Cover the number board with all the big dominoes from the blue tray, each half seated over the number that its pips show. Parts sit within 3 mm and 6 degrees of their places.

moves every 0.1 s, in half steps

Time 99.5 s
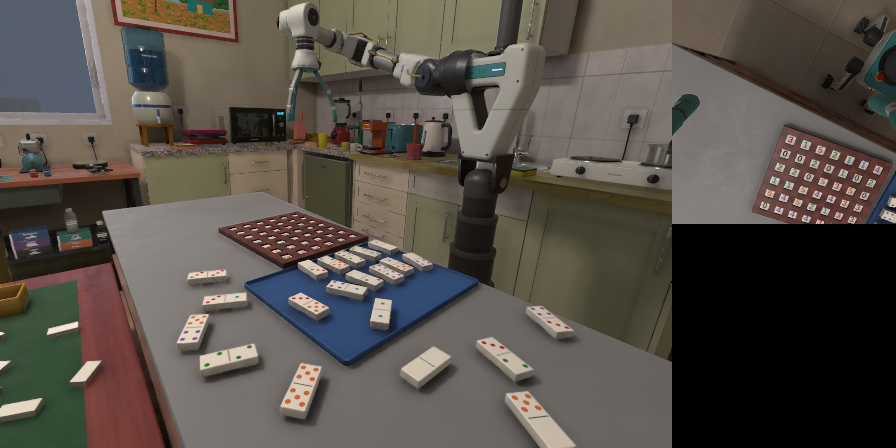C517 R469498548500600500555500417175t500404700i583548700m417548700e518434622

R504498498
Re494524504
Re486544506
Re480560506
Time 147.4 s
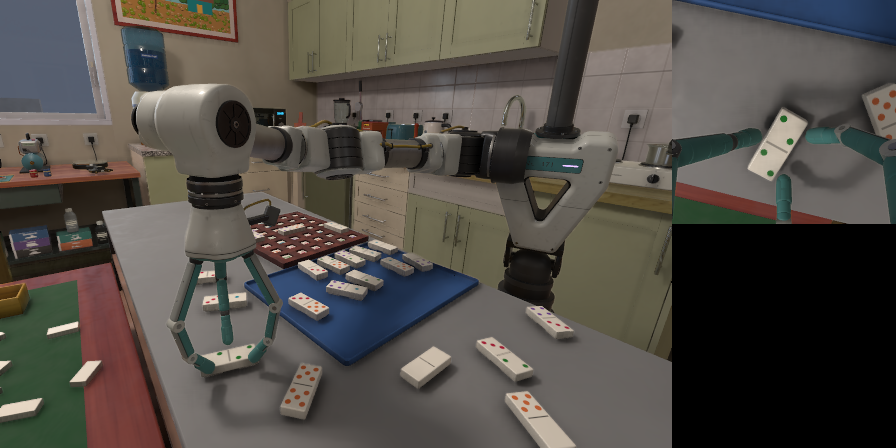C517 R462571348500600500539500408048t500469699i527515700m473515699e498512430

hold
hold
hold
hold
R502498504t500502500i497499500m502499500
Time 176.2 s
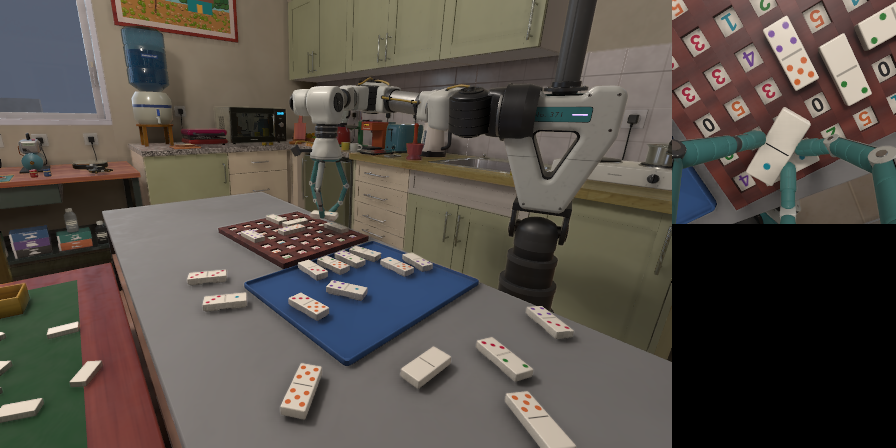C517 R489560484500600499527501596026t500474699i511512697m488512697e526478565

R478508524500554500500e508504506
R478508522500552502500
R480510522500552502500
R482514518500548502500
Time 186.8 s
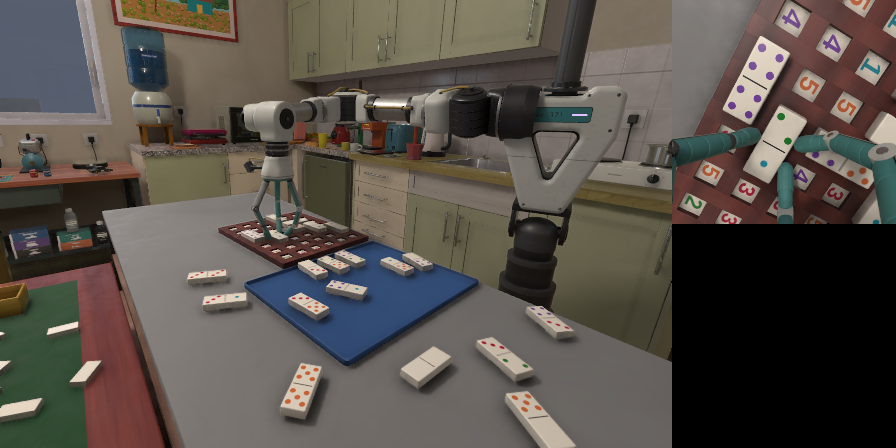C517 R459569467500600500573500569032t500467699i515510698m486510698e505488544

R512450488500496500500i510505501m489505500
R528444464500492500500t500499500i508504501m491504501
R545448435500486500500t500503500
R563458405500482500500t500504500i502501501m498501501
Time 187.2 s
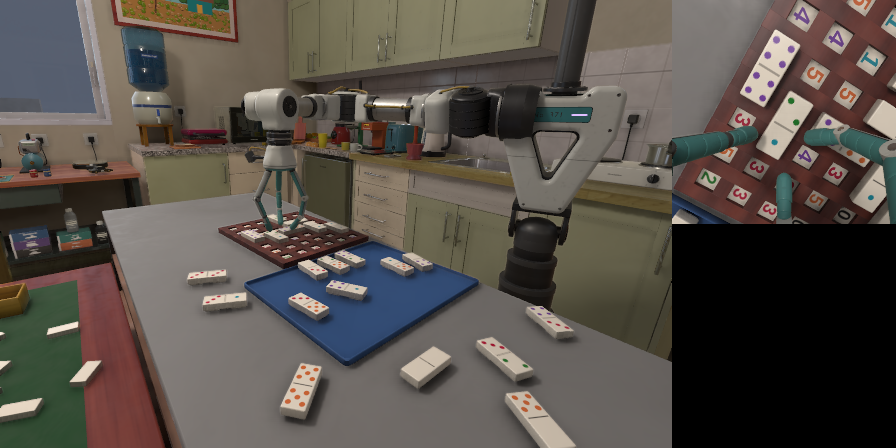C517 R462562462500600500570500571049t500465699i525515699m475515699e504488542

R577470385500480500500t500504500
R583482377500480500500
R586488373500478500500
R586494373500478500500
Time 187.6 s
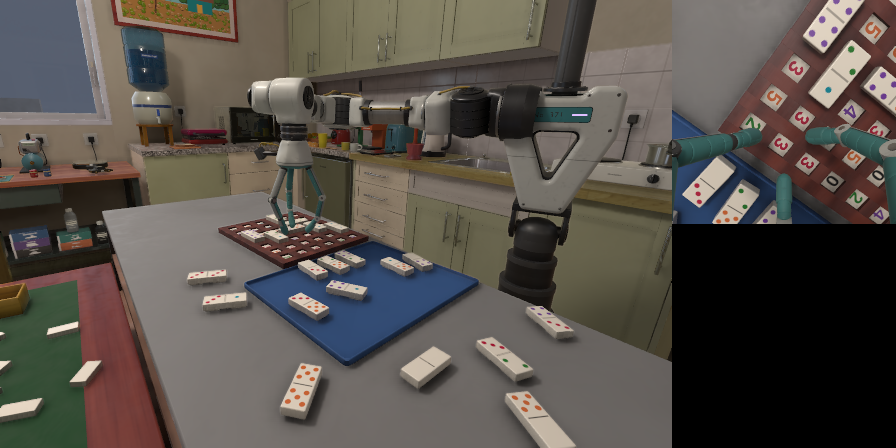C517 R474559444500600500562500578048t500469699i526515700m474515699e497492530

R586496371500478500500e459528392
R586498371500478500500e463524384
R588498371500478500500
R586502371500478500500
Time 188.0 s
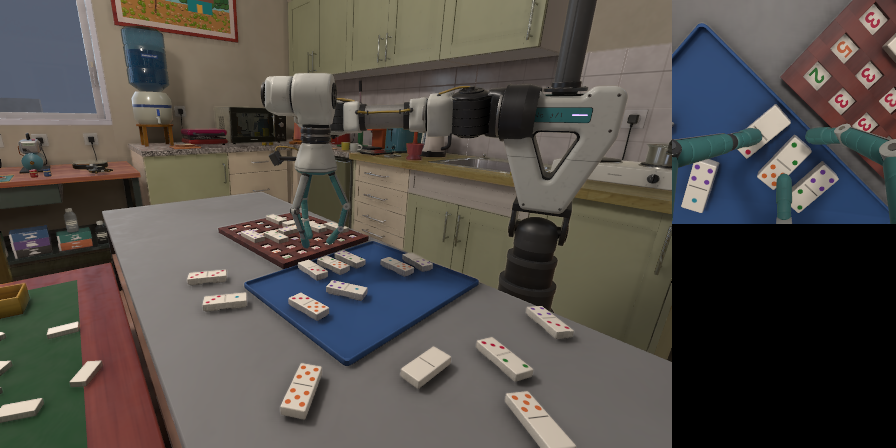C517 R485559427500600500553500585048t500469699i526515700m474515699e491497512

R584510375500478500500
R579522387500480500500
R567532403500482500500
R549540431498486500500
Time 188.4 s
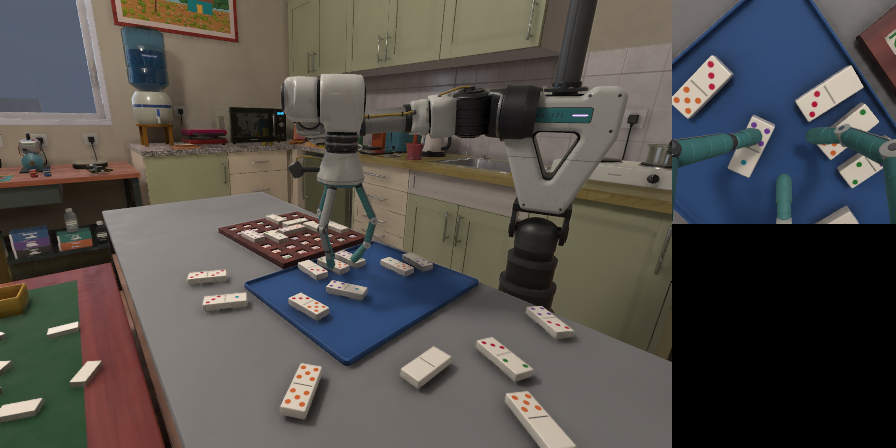C517 R499561406499600501542499591048t500469699i526515700m474515699e489501493

R531540458498490500500
R518530480
hold
hold
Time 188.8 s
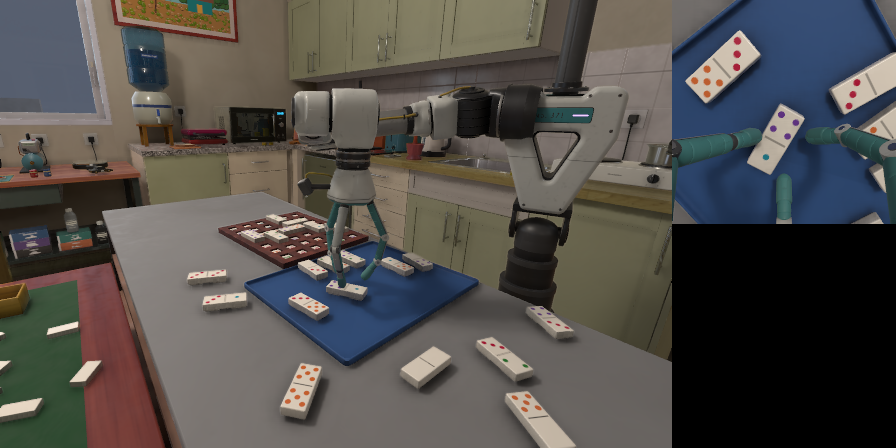C517 R503567400500600500538500592048t500469699i526515700m474515699e489503487

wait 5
R502498502
hold
hold
R502508498500498500500
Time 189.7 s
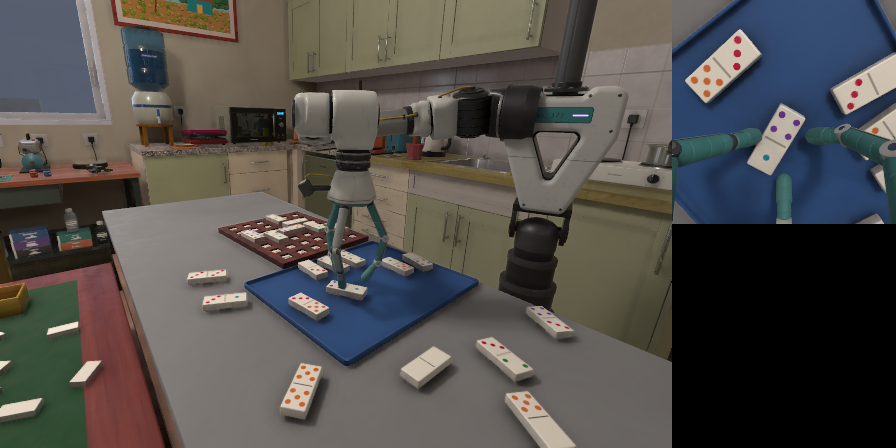C517 R503567400500600500538500592048t500469699i526515700m474515699e489504488

R502518496
R502524496
R502522498
R502514500
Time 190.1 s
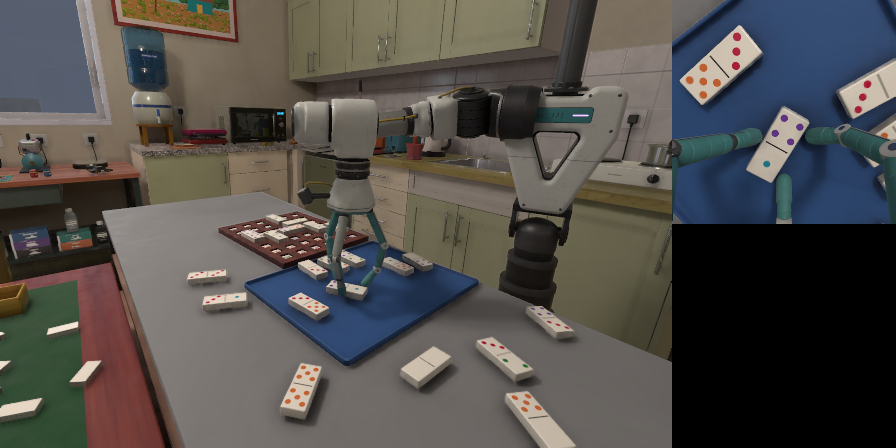C517 R503571400500600500537500593048t500469699i526515700m474515699e489505487

hold
hold
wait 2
R502498500t500505500i496497500m504498500
R502500500
